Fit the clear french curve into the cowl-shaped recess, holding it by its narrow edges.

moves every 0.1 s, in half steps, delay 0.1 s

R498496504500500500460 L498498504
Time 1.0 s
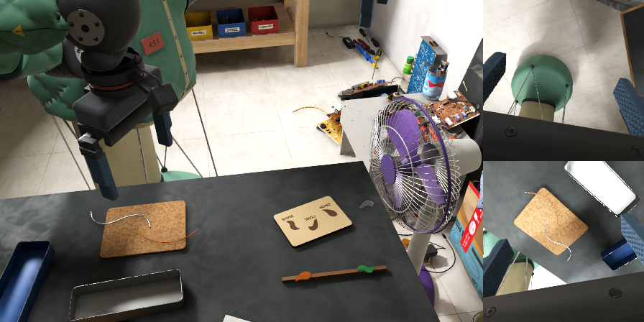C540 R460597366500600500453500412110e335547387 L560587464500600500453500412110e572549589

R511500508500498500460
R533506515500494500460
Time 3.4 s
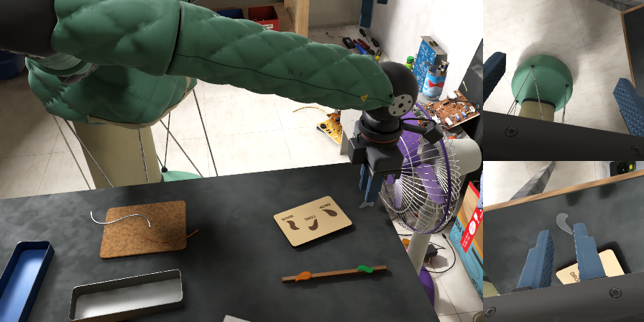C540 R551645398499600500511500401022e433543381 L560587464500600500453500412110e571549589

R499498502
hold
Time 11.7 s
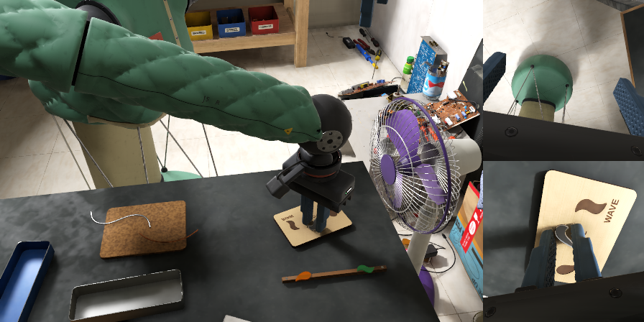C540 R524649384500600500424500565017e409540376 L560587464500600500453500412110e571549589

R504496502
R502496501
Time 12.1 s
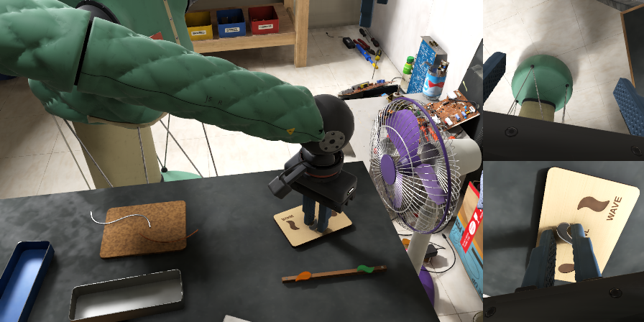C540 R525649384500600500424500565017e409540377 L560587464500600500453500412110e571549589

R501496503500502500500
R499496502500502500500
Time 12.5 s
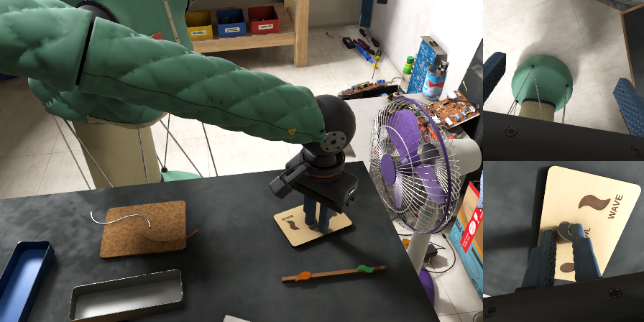C540 R525649384500600500425500567017e410540377 L560587464500600500453500412110e571549589

hold
hold
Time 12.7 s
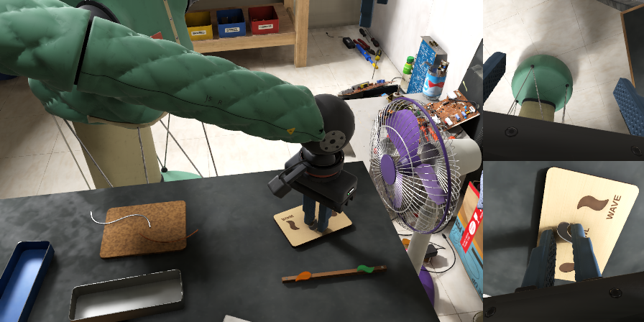C540 R525649384500600500425500567017e409540377 L560587464500600500453500412110e571549589

R498496504
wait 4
R497498501
hold
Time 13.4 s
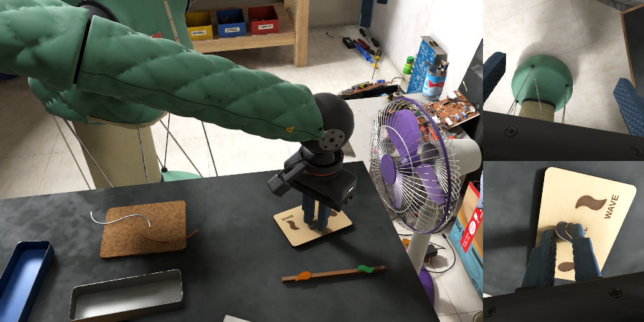C540 R525649384500600500425500567017e409540377 L560587464500600500453500412110e571549589

hold
hold
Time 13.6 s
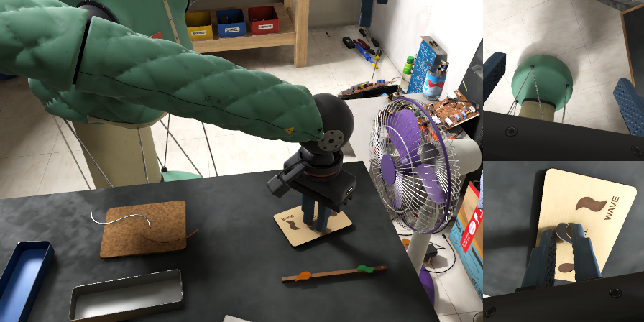C540 R525649384500600500425500567017e409540377 L560587464500600500453500412110e571549589

R499490502
R499480502498500499533
R498452504
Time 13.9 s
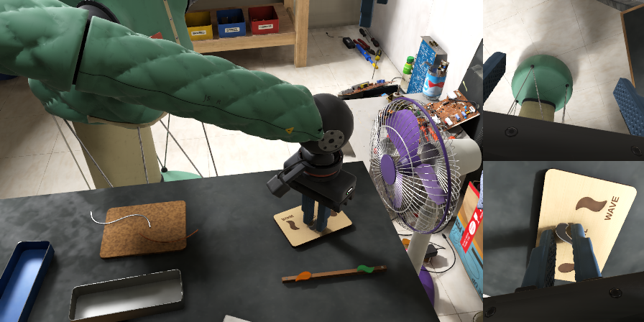C540 R525648384500600500425500567017e409540377 L560587464500600500453500412110e571549589

R498426504
R498410504
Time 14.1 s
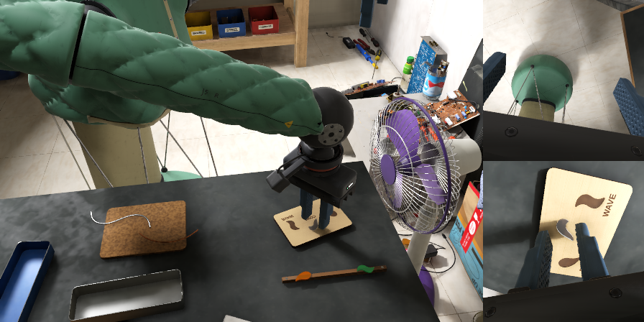C540 R525644384501600500425501567036e407538378 L560587464500600500453500412110e571549589

R500418504
R501448503
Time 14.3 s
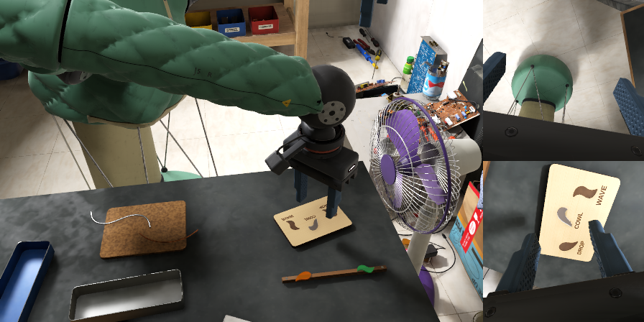C540 R524635384501600500425501567050e404535379 L560587464500600500453500412110e572549589

R499480502
hold
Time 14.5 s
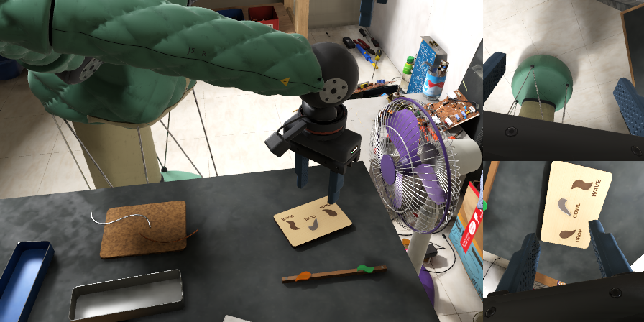C540 R525629384501600500425501567050e403533380 L560587464500600500453500412110e572549589

R499498502
hold
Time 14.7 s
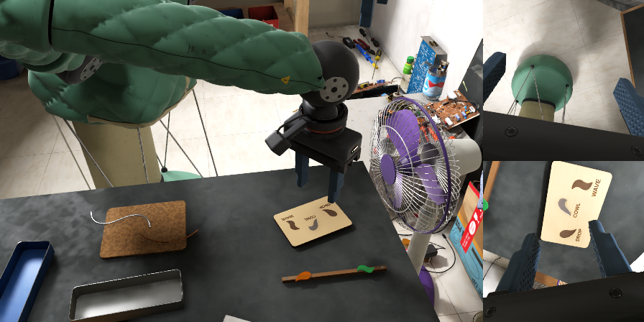C540 R525629384501600500425501567050e403533380 L560587464500600500453500412110e572549589

hold
hold
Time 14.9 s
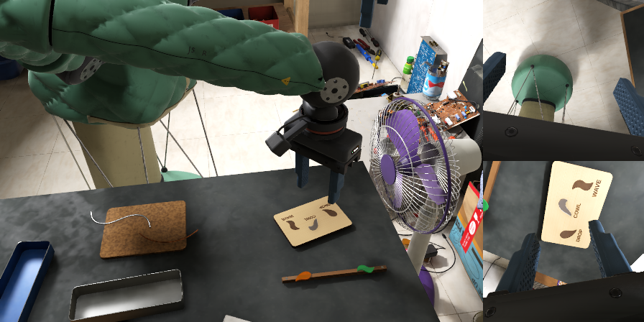C540 R525629384501600500425501567050e403533380 L560587464500600500453500412110e572549589

hold
hold
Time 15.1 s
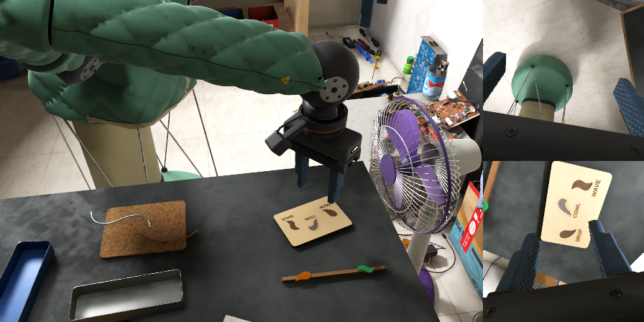C540 R525629384501600500425501567050e403533380 L560587464500600500453500412110e571549589

hold
hold
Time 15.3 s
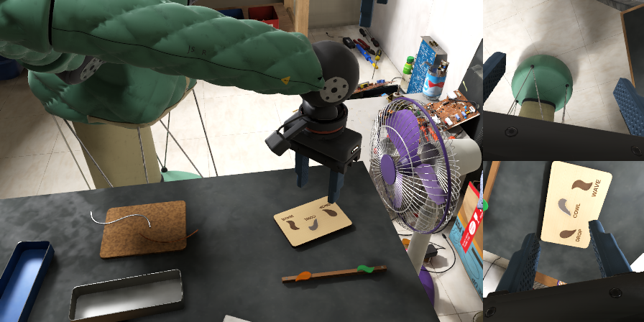C540 R525629384501600500425501567050e403533380 L560587464500600500453500412110e571549589

hold
hold
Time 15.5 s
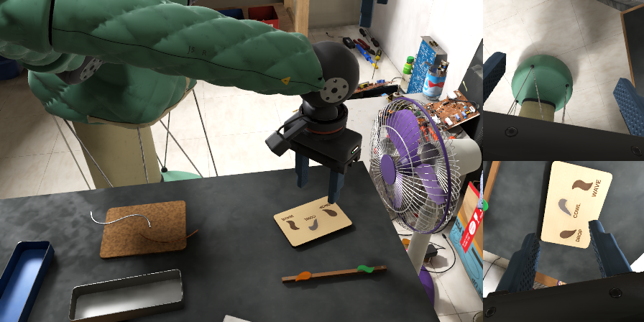C540 R525629384501600500425501567050e403533380 L560587464500600500453500412110e572549589

hold
hold
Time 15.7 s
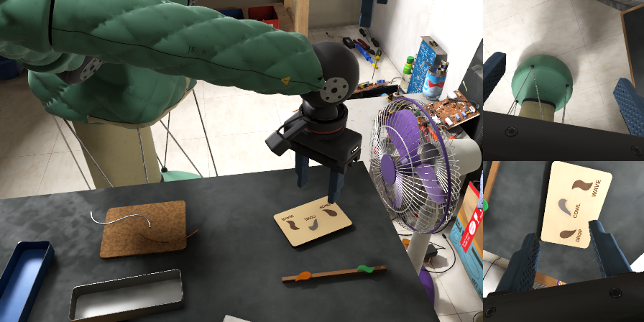C540 R525629384501600500425501567050e403533380 L560587464500600500453500412110e571549589

done
